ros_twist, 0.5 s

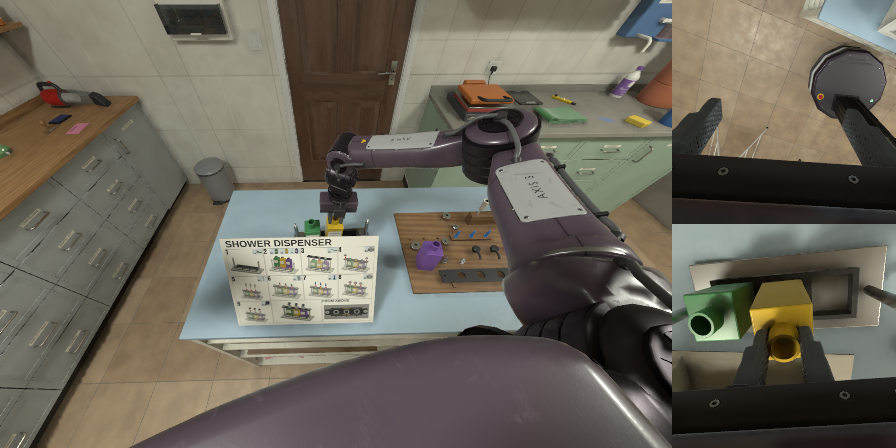R 581 -163 165, 11 6 -99, -21 -97 -8, 26. L 326 485 457, 0 0 -100, 0 -100 0, 110. Base. Head -17 52. Camera 127 -21 753, 59 -19 -79, -30 -95 0

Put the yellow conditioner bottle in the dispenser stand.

right_twist: {linear: {x: 0.011, y: 0.007, z: -0.007}, angular: {x: -0.06, y: 0.09, z: 0.00}}
right_gripper: {position: 0.000}
left_twist: {linear: {x: 0.000, y: 0.001, z: 0.000}, angular: {x: 0.00, y: 0.00, z: 0.00}}
left_gripper: {position: 0.110}
cmd_vel: {linear: {x: 0.000, y: 0.000}, angular: {z: 0.000}}
head: {pan: 0.00, tilt: 0.00}
